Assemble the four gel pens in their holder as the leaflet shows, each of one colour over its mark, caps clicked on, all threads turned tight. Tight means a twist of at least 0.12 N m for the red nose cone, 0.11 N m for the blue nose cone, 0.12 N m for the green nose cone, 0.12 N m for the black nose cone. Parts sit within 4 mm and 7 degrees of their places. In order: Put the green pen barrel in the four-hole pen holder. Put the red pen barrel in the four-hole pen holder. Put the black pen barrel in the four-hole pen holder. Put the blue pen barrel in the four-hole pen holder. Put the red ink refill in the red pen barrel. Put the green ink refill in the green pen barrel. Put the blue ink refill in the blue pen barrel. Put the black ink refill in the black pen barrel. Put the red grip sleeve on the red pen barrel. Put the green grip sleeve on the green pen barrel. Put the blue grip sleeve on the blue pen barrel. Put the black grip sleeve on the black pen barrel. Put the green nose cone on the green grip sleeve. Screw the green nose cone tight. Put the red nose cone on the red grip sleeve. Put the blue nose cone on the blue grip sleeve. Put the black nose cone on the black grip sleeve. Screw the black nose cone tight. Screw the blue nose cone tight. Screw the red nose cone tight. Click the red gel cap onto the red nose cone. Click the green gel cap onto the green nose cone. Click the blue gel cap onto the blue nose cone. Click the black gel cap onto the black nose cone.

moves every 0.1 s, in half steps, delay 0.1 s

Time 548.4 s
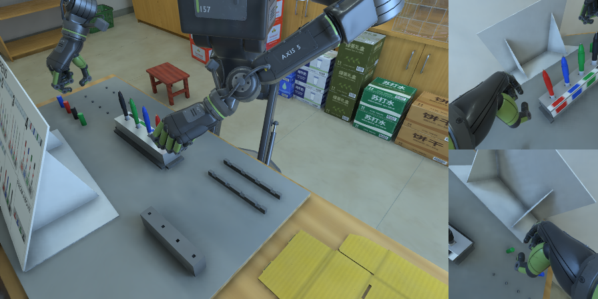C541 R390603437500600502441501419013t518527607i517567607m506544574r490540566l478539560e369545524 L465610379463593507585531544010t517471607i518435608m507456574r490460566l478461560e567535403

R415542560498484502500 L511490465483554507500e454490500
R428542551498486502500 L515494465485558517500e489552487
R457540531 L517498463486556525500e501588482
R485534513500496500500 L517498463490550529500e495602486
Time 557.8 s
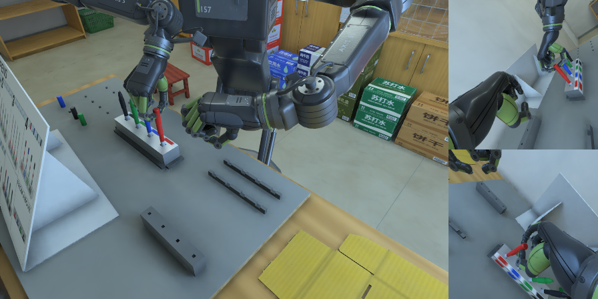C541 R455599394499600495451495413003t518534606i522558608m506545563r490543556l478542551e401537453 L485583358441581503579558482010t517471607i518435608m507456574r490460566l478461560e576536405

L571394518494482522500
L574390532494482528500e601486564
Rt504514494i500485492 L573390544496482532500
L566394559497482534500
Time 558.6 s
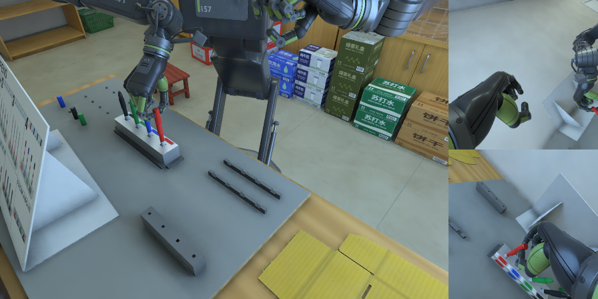C541 R455599394499600495451495413003t520533606i518558608m506545563r490543556l478542551e401537453 L514539375415548478550587496010t517471607i518435608m507456574r490460566l478461560e618538436

L521472566514476525500
L516484557516476521500
Re502504496 L514490551517474519500e521550564
R498510504t501514494 L513516519520474504500e511546543
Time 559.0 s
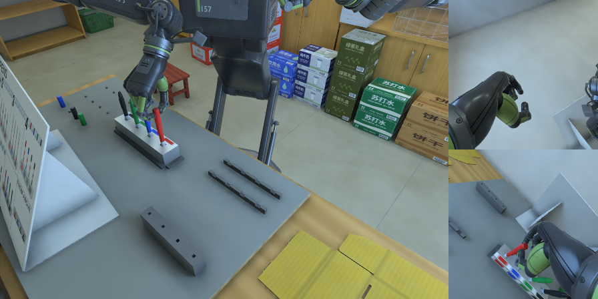C541 R455599394499600495451495413003t520533606i518558608m506545563r490543556l478542551e401537453 L520530390411531466529595510010t517471607i518435608m507456574r490460566l478461560e627548454

L509544483523476486500e503532518
L509560459528474474500e498524500
L511558443525474466500e493496481
L514558429520478455500e493460465
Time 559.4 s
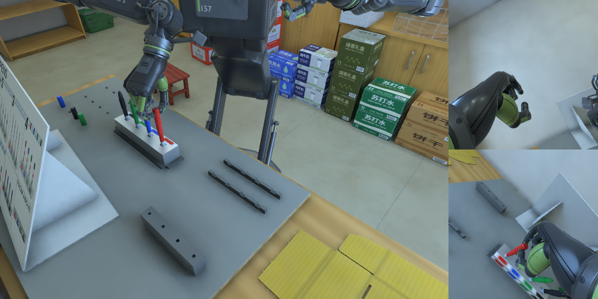C541 R455599394499600495451495413003t520533606i518558608m506545563r490543556l478542551e401537453 L523536390419540457530591528010t517471607i518435608m507456574r490460566l478461560e628556459

L508560422518484447500
L482564420518494443500
L454568424523506442500
L422572446526520452500e422408390
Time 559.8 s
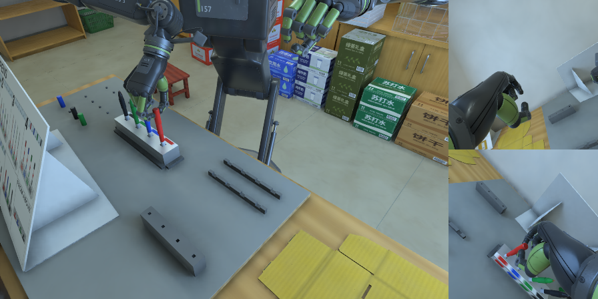C541 R455599394499600495451495413003t520533606i518558608m506545563r490543556l478542551e401537453 L526551374445570455552571547010t517471607i518435608m507456574r490460566l478461560e624543447

L408570473531528464500e412434397
L433558507535528467500
L473542538533526462500
L517526560528518454500
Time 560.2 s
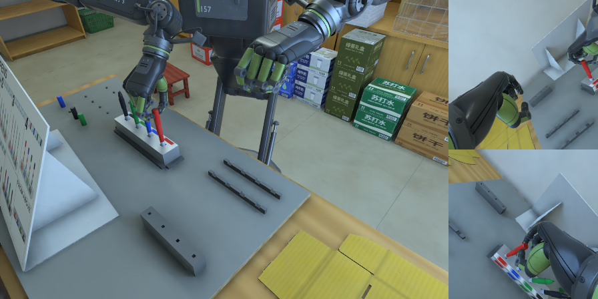C541 R455599394500600495451495413003t520533606i518558608m506545563r490543556l478542551e401537453 L510569366470594483581534547010t517471607i518435608m507456574r490460566l478461560e608528427

Rt500514494i503486492 L545514566520510449500
L537504543511502467500
L513500515503500486500
hold
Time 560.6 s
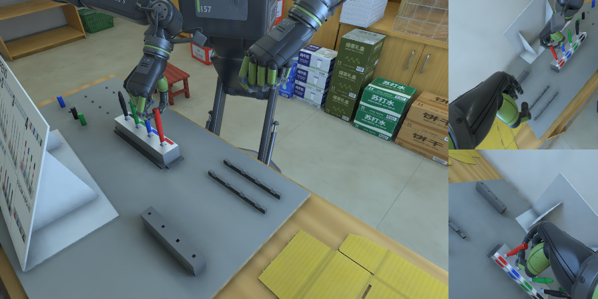C541 R455599394499600495451495413003t520533606i518558608m506545563r490543556l478542551e401537453 L517573377497600499590503543010t517471607i518435608m507456574r490460566l478461560e605524426

L498498500
hold
hold
R498504506t500510495i502489494 L480506502500510500500
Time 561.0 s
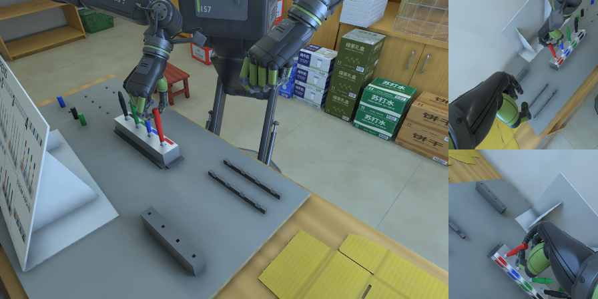C541 R455599394499600495451495413003t520533606i518558608m506545563r490543556l478542551e401537453 L518573378500600500590500543010t517471607i518435608m507456574r490460566l478461560e604523425

R498500506t500504499i501496499 L460518503500522500500e472496476
Rt500499500i500501500 L436530501500536500500e449500458
Rt500496501i499503500 L418538502498546500500e434512447
Rt500494501i499505500 L404546502498554502500e415526437
